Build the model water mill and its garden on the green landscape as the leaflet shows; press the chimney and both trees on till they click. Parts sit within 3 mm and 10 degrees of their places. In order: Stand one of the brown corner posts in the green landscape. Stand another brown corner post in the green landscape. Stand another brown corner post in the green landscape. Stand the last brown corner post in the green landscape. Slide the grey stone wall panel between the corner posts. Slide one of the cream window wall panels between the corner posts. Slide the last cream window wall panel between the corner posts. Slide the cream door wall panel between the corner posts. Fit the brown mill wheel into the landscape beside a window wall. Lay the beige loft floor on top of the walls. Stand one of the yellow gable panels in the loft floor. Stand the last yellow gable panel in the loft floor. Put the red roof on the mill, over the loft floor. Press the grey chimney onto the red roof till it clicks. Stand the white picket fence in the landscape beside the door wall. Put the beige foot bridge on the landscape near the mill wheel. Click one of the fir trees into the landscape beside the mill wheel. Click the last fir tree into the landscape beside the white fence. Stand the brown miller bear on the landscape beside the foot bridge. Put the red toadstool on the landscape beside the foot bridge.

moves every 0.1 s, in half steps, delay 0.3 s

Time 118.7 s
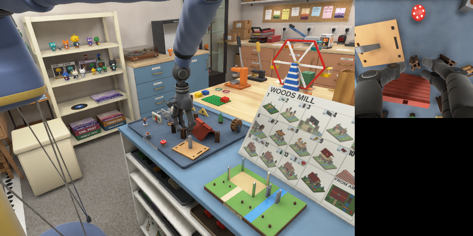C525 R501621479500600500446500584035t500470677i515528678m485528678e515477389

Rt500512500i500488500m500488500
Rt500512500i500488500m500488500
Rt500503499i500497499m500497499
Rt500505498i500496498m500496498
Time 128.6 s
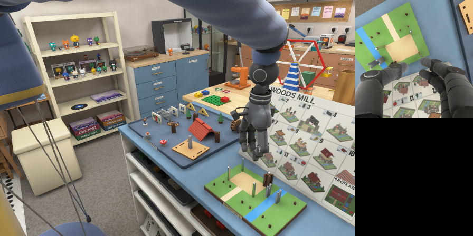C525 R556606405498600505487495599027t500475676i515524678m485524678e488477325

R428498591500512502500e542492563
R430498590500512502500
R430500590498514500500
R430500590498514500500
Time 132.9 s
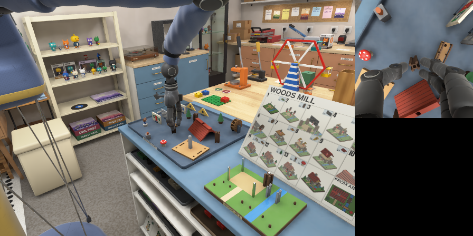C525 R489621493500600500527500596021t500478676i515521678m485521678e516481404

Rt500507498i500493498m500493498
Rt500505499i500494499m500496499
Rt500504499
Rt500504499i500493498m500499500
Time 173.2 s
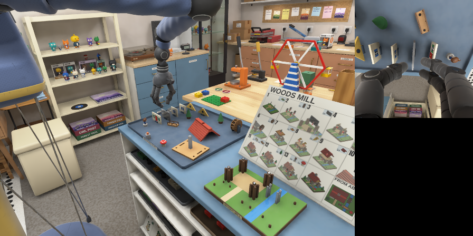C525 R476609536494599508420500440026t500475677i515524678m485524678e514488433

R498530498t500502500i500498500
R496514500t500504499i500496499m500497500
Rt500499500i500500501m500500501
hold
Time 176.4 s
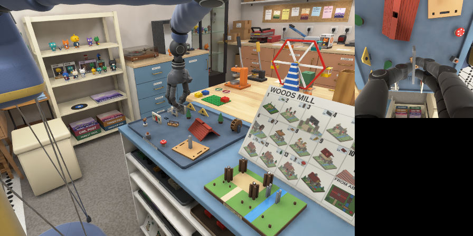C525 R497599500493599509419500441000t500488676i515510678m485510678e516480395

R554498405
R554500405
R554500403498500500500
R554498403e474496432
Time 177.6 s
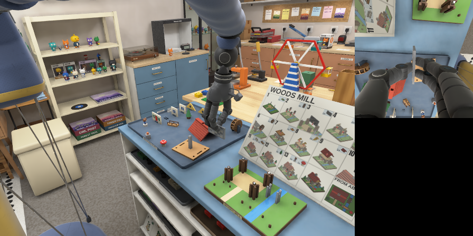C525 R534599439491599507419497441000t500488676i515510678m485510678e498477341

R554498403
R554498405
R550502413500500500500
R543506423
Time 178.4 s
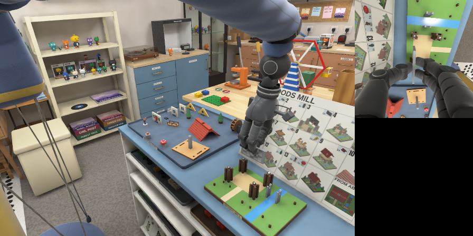C525 R557600401490599507420496441000t500488676i515510678m485510678e488477325

hold
hold
hold
R496498504
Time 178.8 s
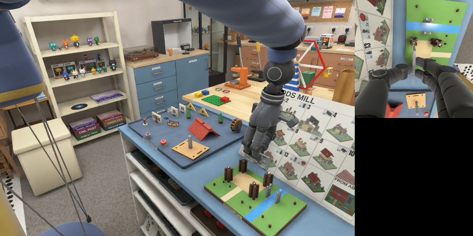C525 R558603399490599506420495441000t500488676i515510678m485510678e489476326

hold
hold
hold
R496500500500504500500
R498504502500506498500
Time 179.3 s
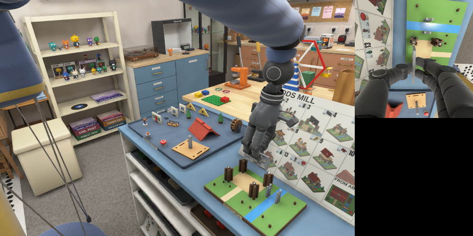C525 R558603399490599506420495441000t500488676i515510678m485510678e489476326

R500508502500508498500
R498508500
R496508500
R496508502
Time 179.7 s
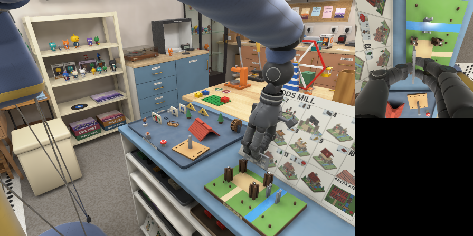C525 R558604400491599506418496443000t500488676i515510678m485510678e489476326

R496510502
R496510500
R496510500
R496510500
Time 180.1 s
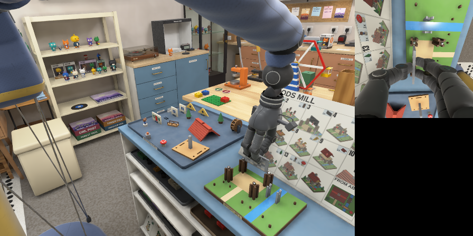C525 R558606400491599506417496444000t500488676i515510678m485510678e489477326

R496510500
R496510500
R496510500
R496510500
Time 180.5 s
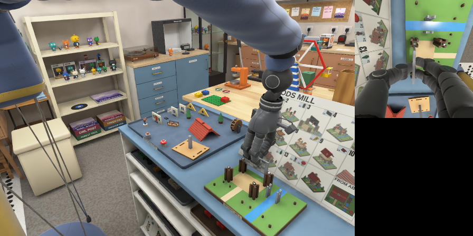C525 R558609400491599506417496444000t500489676i515510678m485510678e489477327

R496510500
R496510500
R496510500
R496510500
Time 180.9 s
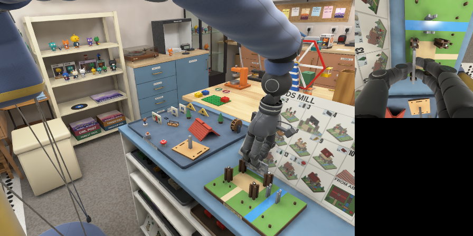C525 R558611400491599506417496444000t500489676i515510678m485510678e490477328

R496510500
R496510502
R496510502
R496508502
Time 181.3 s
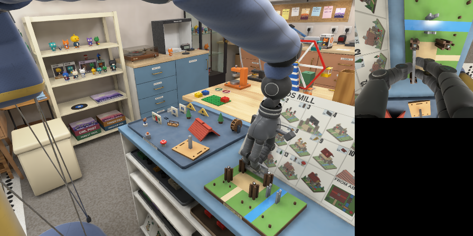C525 R558614399491599506417496444000t500488676i515510678m485510678e490478329

R496508500
R496510500
R496510500
R496510502
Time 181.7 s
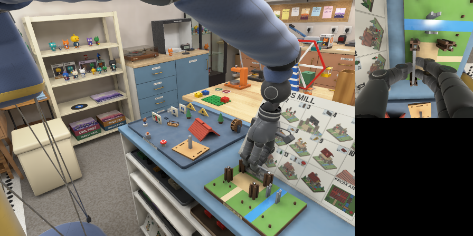C525 R558616400491599506417496444000t500489676i515510678m485511678e491478329

hold
R496498500t500519491i500483492m500484493
hold
hold
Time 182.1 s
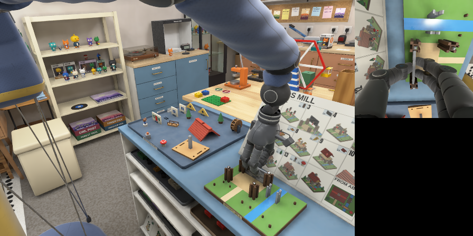C525 R558619400491599506417496444000t500489676i515510678m485511678e491479330

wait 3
Rt500518492
Rt500509497i500492497m500492497
Rt500499500i500501500m500501500
Rt500499500i500502500m500502500
Rt500497500i500503500m500503500
Rt500497500i500503500m500503500
Rt500497500i500503500m500503500
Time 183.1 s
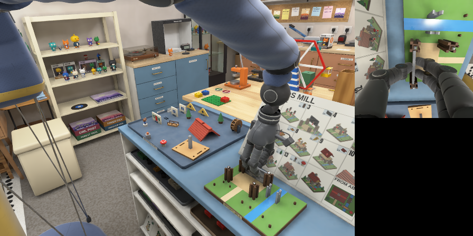C525 R558618399491599506417496444001t500488677i515510678m485511678e491479330

Ri500504500
Rm500502500
Rt500499500
Rt500499500
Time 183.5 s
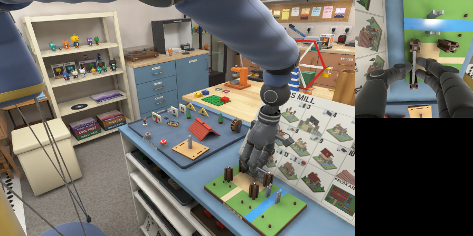C525 R558619399491599506417496444008t500484677i515514678m485515678e491479330

R496482500
R496460500
R487444519
R473442546
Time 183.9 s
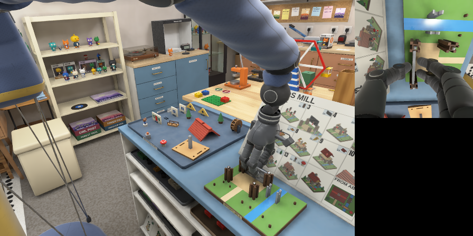C525 R558618399491599506417496444011t500483677i515517678m485516678e491479330

R463454574498498500500
R454474591
R449490601498500500500
R447496601498500498500
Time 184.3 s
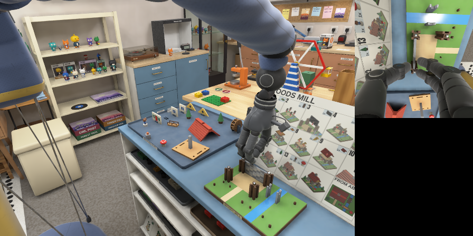C525 R555607406492599506417497444012t500482677i515517678m485516678e490477328

R447498599e542506567
R447498601
R447496603500498498500
R445498601
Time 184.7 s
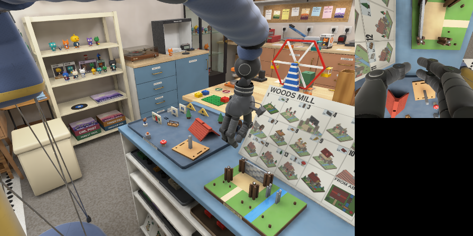C525 R545605426493600505417497444012t500482677i515517678m485516678e495478335

R447500599
R447500601498500498500
R447498601e536512591
R447498601e534506592
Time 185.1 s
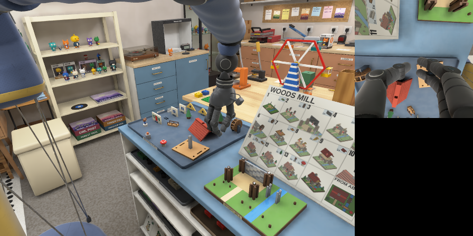C525 R535605447494600504418498443012t500482677i515517678m485516678e502479348

R447498599500498498500
R447498599
R447496601498500498500
R447498601498500498500
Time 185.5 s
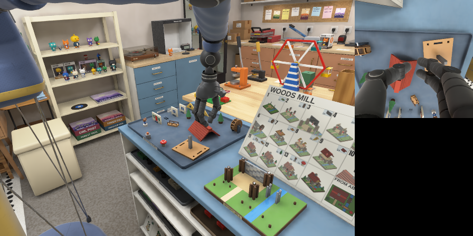C525 R525606469495600503418498443012t500482677i515517678m485516678e509480364

R447498601e517514603
R447498601500498498500e513512603
R447498601500498496500e509516605
R447498599e505516605
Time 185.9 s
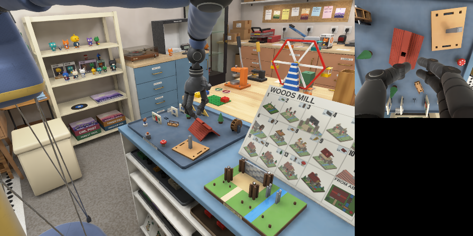C525 R515605490497600502418499443012t500482677i515517678m485516678e514482384

R447498599498500498500
R447498601
R445500603500498498500e493496612
R447500599e489482613
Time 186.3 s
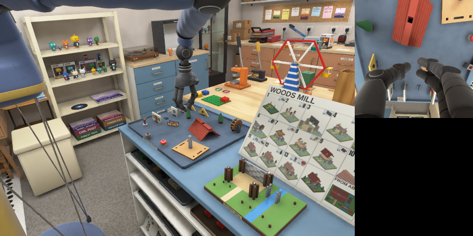C525 R504605511499600501419500442012t500482677i515517678m485516678e516483406

R452498595500500498500e485494603
R454502587500500498500e482512589
R463508568500500498500
R475512542
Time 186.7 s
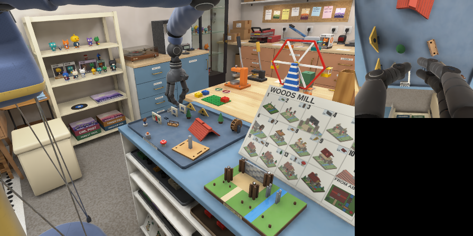C525 R494606532499600500419500441012t500482677i515517678m485516678e515481431

R487514519
R494506506
hold
hold
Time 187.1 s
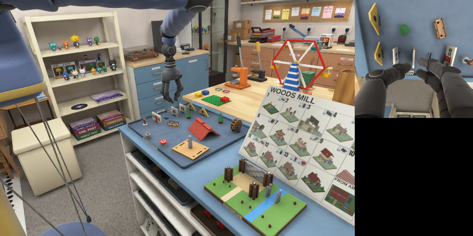C525 R488607544500600500419500441012t500482677i515517678m485516678e511482447

hold
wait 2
R496500498
hold
hold
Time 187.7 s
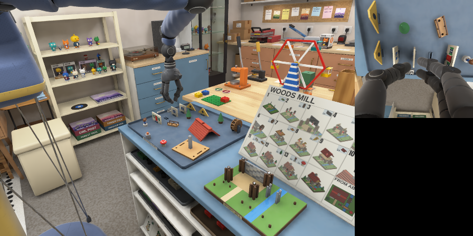C525 R488608545500600500419500441012t500482677i515517678m485516678e511483448

hold
R498514498t500496500i500504500m500504500
R500530496500498500500
R502544494t500496500
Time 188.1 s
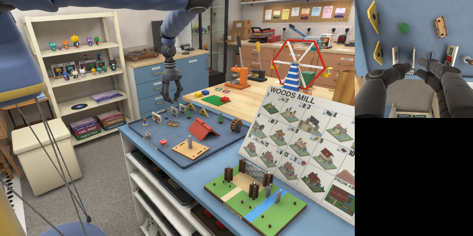C525 R488608545500600500419500441012t500482677i515517678m485516678e511483448

R504544496
R500540498
R496530500
R496514500
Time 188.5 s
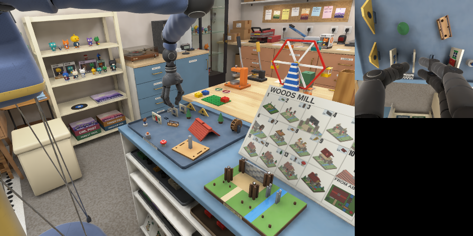C525 R489615544500600500419500441019t500478677i515520679m485520678e511486448

hold
hold
hold
Rt500504500i500495500m500495500
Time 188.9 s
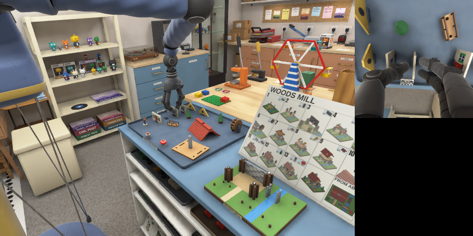C525 R489621544500600500419500441020t500478677i515520679m485520678e510490448

Rt500505500i500494500
Rt500505500i500494500m500494500
Rt500505500i500494500m500494500
Rt500505500i500494500m500494500
Rt500505500i500494500m500494500
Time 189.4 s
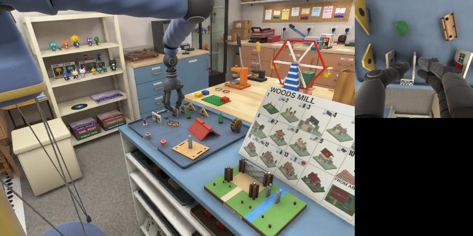C525 R489620544500600500419500441014t500481677i515517679m485517678e511490448

Rt500505500i500494500m500494500
Rt500504498i500496498m500496498
Rt500512494i500490495m500491495
Rt500519490i500485492m500486493
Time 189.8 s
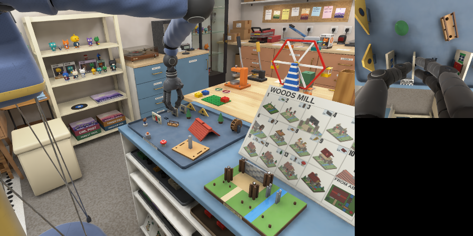C525 R489620544500600500419500441003t500486677i515511679m485511679e511490448

Rt500521489i500484492m500485492
Ri500484492m500484493
Rt500520490
hold
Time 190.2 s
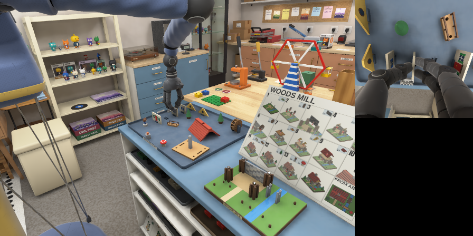C525 R489621544500600500419500441000t500487676i515510678m485510678e511490448

hold
R498474500
R498446498500502500500
R505420482500510500500e512460471
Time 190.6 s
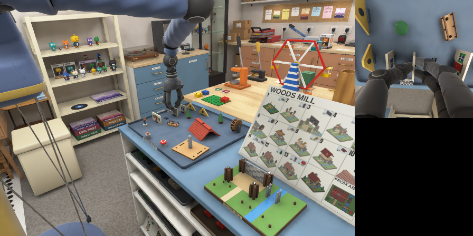C525 R489620544500600500419500441000t500488676i515509678m485510678e511490448

R513414461498516500500
R526424434498520500500e519448431
R534448412498524502500
R541470398498526502500
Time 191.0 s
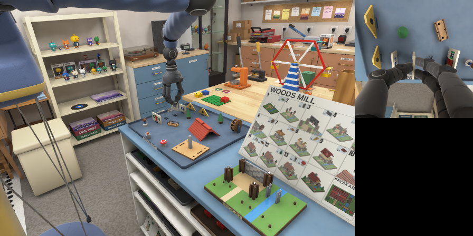C525 R490609541500600501417501445000t500488676i515509678m485510678e512484445

R543486395498526502500
R543494395498528502500
R541498394498528502500
R541500394500530502500
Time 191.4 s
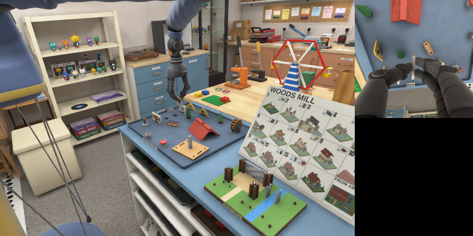C525 R497599526500600500410500457000t500488676i515509678m485510678e516476427

R543500395500532500500e495484397
R543500395498532500500e490480403
R543496397498532500500e486496403
R541502394500532502500e483514397
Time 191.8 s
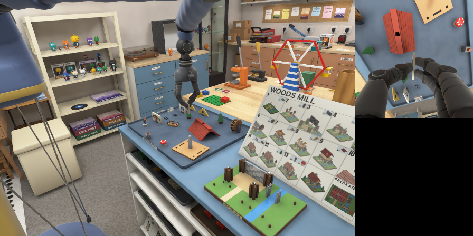C525 R508599501499600501402499480000t500488676i515509678m485510678e516477402

R543498395500534502500e479510400
R541500394500534502500e476510406
R543498397500534500500e474508410
R543500397498534500500e469512416
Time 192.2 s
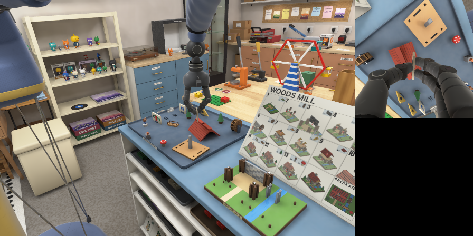C525 R516598481498600501400498500000t500488676i515509678m485510678e513473380

R543498397498534500500e469510422
R543498397500532500500e469506426
R541498394500532500500
R541500394500532502500
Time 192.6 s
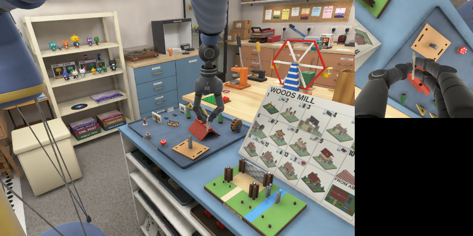C525 R527599456497600501404497528000t500488676i515509678m485510678e507474359

R541498394500532502500
R543498395500530500500
R543498397500528498500
R543498397500528500500
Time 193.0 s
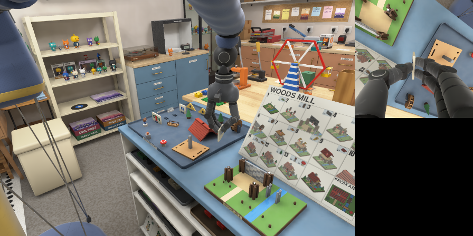C525 R537599434497600502413496550000t500488676i515509678m485510678e498475340

R541500394498528500500
R541500396498526500500
R541500396500522500500
R539502402500520500500
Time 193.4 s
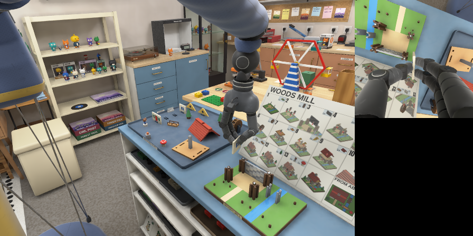C525 R547599411497600504426495567000t500488676i515509678m485510678e489476326

R534506414500518498500
R524514445500512498500
R510524473
R500518494
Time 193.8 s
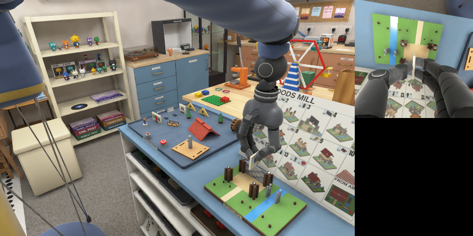C525 R556599390497600504438495578000t500488676i515509678m485510678e481476317

hold
hold
hold
hold
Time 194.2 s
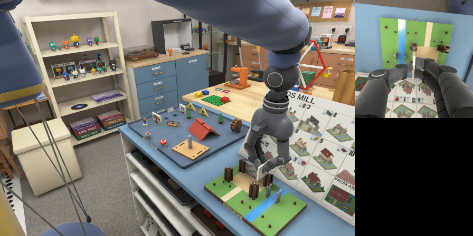C525 R558603384497600504440495580000t500488676i515509678m485510678e480476315

R496500500500502500500
hold
R494504500498506500500
R492506499
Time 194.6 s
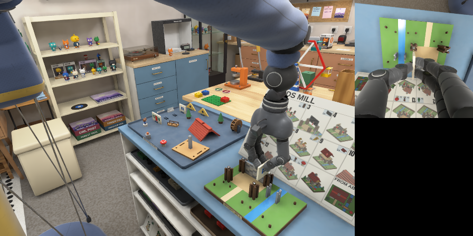C525 R558603384498600504440495580000t500488676i515509678m485510678e480476315

R494508500500504500500
R496508500
R496508500
R494510500
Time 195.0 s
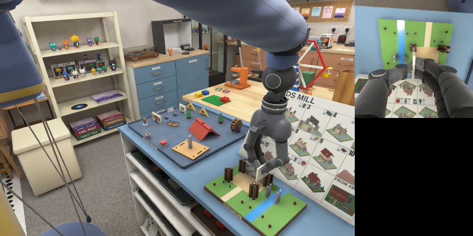C525 R558604384498600504443496582000t500488676i515509678m485510678e480476316

R496510500
R496510500
R496510502
R496510502
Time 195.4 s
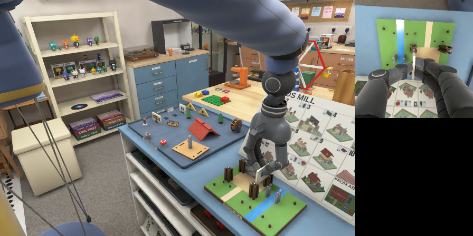C525 R558607384498600504444495582000t500488676i515509678m485510678e480476316

R496510500
R496510500
R496510500
R496508500
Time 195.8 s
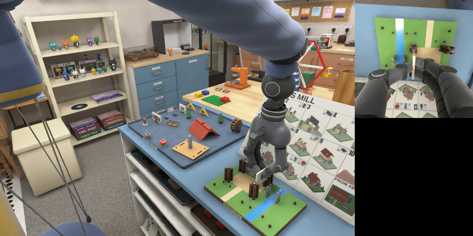C525 R558609384498600504444495582000t500488676i515509678m485510678e481476317

R496508500
R496510502
R496510502
R496510500
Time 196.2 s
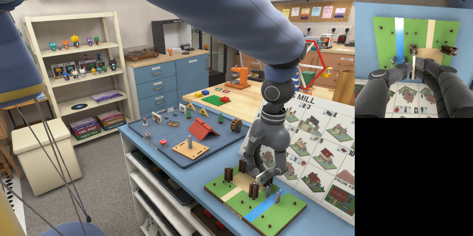C525 R558612384498600504444495582000t500488676i515509678m485510678e481477317

R496510500
R496510500
R496510500
R496510500
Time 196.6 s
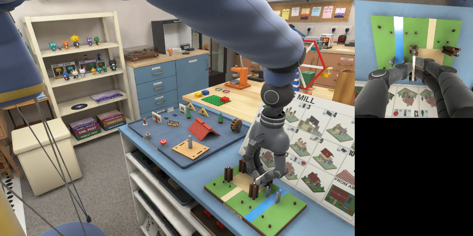C525 R558614384498600504444495582000t500488676i515509678m485510678e482477318

R496510500
R496510502
R496510502
hold
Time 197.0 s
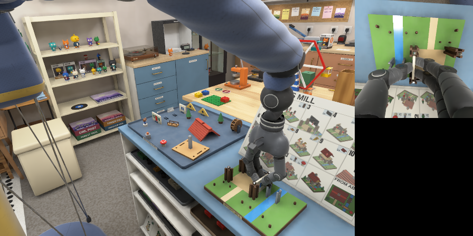C525 R558617384498600504444495582000t500488676i515509678m485510678e483477319

R496496500
hold
hold
hold
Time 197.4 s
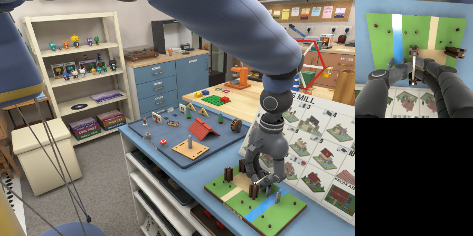C525 R558618384498600504444496582000t500488676i515509678m485510678e483477319

R496498500
hold
Rt500515493i500488495m500487494
Rt500505498i500496498m500496498
Rt500499500i500501500m500501500
Rt500498500i500502500m500502500
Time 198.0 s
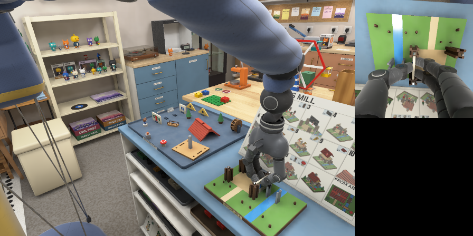C525 R558618384498600504444495582000t500488676i515509678m485510678e483477319

Rt500496500i500502500m500503500
Rt500496500i500502499
hold
Rt500495501
